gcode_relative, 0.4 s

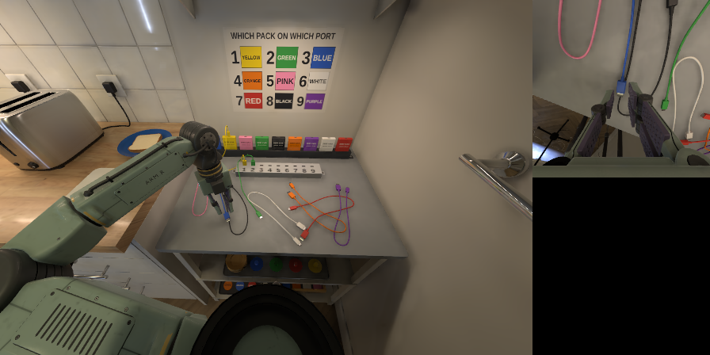R 580 143 58, -8 -8 -99, 51 -86 2, 23. Base. Head 1 45. Camera 237 1 529, 71 1 -70, 1 -100 0

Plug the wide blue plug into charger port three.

G91 G1 X8.7 Y4.7 Z-24.7 A-3.1 B0.6 C-5.6 S23.0
